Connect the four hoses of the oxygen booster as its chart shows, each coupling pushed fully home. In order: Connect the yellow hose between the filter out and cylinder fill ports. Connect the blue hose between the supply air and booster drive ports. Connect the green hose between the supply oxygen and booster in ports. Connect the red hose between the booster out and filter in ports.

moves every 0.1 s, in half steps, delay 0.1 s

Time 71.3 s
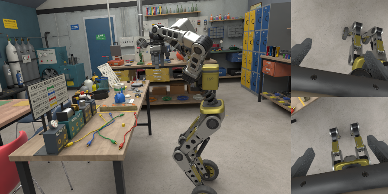C516 R516547645500600500532500595110e560505701 L519542557500600500532500595110e571512514

hold
B500500502
B501500507
B501500514
B502500522
B502500529
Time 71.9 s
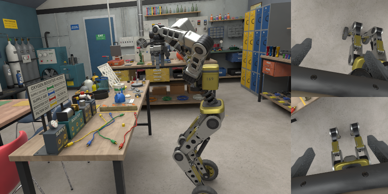C516 R516547644500600500531500595110e558505700 L520542556500600500530500595110e573512514

L501500498 B503500536
B503500542
R501500498 B504500548
B505500554
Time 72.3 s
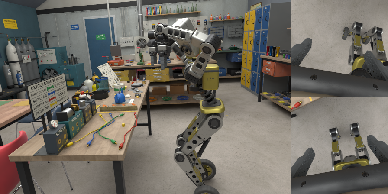C516 R512547634500600500519500598110e546505695 L527542547500600500519500598110e587512511

B505500560
R498500499 B505501566
B506501570
B506500574
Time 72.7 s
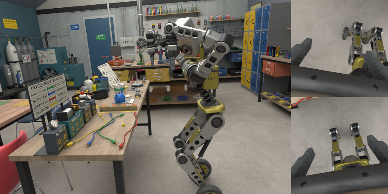C516 R509547618500600500501500600110e530505683 L539542536500600500500500600110e605512512

L500500500 B506500577
B507501580
B507501583
B507500585
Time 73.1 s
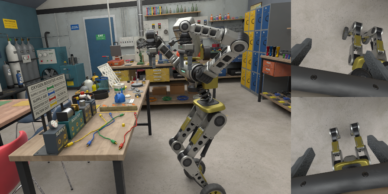C516 R509547598500600500478500597110e514505666 L557542525500600500478500597110e628512517

L502500501 B507500585
R502500501 B507501586
R501500498 B507501586
B507501585
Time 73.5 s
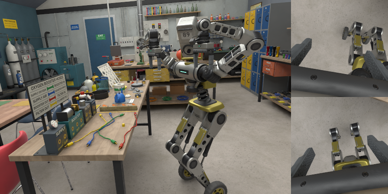C516 R514547577500600500454500589110e502505644 L580542518500600500454500589110e650512528

B507500584
B507500582
B506500579
B506501576
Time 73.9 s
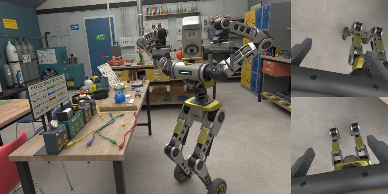C516 R524547558500600500433500575110e496505621 L602542518500600500433500575110e667512544

B506501572
B506500568
L498500499 B505500563
R499500502 B505500558
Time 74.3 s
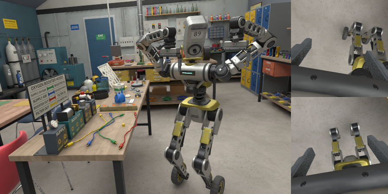C516 R537547545500600500419500559110e496505601 L621542521500600500419500559110e679512560

B504500553
B504500547
B503500540
B503500533
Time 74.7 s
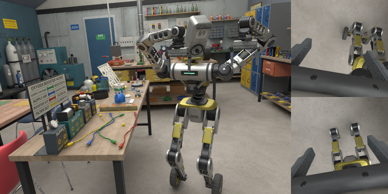C516 R547547537500600500411500546110e498505587 L634542526500600500411500546110e685512573

R498500499 L498500499 B502500526
B502500519
R497500501 B501500512
B501500505
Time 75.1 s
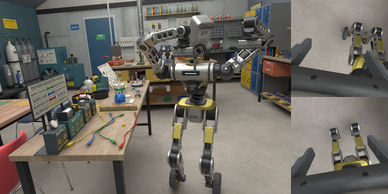C516 R552547534500600500408500540110e499505581 L639542529500600500408500540110e687512578

B506501501
B516500500
B528500500
B539500499
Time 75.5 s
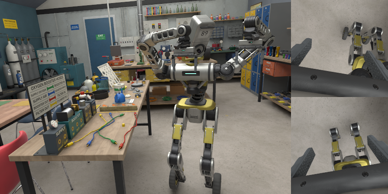C516 R551547530500600500408500539110e497505575 L639542526500600500408500539110e684512573

B548500499
B556500500
B562500500
B566500500
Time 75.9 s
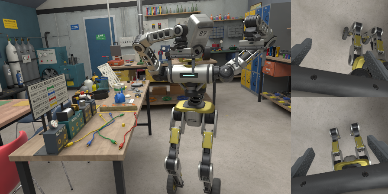C516 R542547510500600500408500539110e488505555 L630542506500600500408500539110e675512552

B567500499
B567500499
B565500499
B561500500
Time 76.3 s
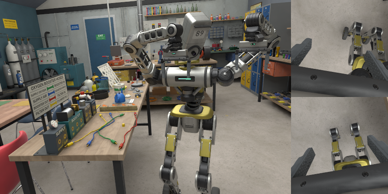C516 R530547484500600500408500540110e476505528 L618542479500600500408500539110e664512525

B554500500
B546500500
B536500500
B526500500
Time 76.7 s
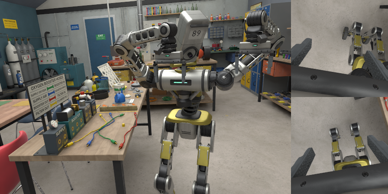C516 R522547463500600500408500540110e468505510 L609542459500600500408500539110e656512507

B514500499
B505500498
B500500493
B500500486
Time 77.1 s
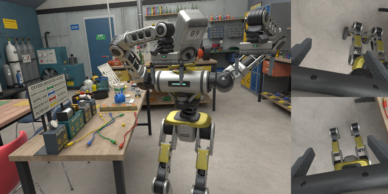C516 R519547459500600500408500540110e467505506 L607542454500600500408500540110e654512503

B502500477
L496500498 B504500468
B505500460
R497500501 B505500452
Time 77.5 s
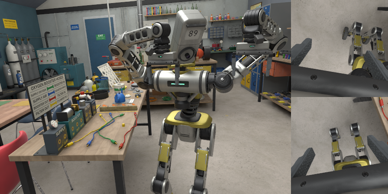C516 R514547460500600500411500546110e465505511 L601542450500600500411500545110e652512496

B506500446
B506499440
B507499434
L498500499 B507499429
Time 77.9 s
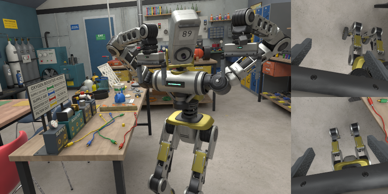C516 R499547466500600500421500561110e459505527 L583542440500600500420500561110e639512473

B507500424
B507500421
B508500418
B508499417
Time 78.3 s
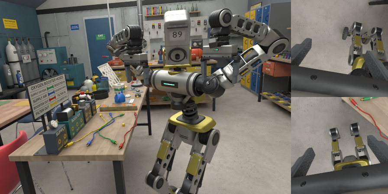C516 R483547477500600500436500577110e458505546 L559542433500600500436500577110e620511452

B508499416
B508499416
B509500416
B508500418
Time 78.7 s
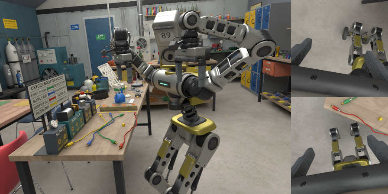C516 R468547493500600500458500591110e461505566 L530542431500600500457500590110e595511435

B508499421
B507499424
B507499428
B507500433
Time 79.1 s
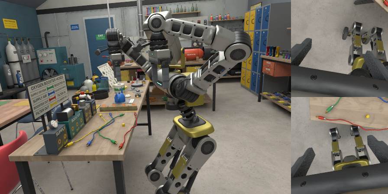C516 R458547511500600500480500598110e468505583 L504542436500600500479500598110e569511425

B506500439
B505500445
B505500452
B504500459
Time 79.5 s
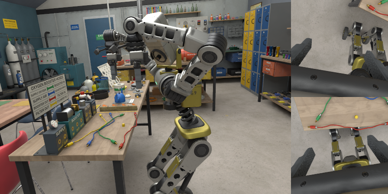C516 R454547525500600500497500600110e475505594 L486542444500600500497500600110e548511421

L501500498 B503500467
B502500475
R501500498 B502500483
L501500498 B501500492
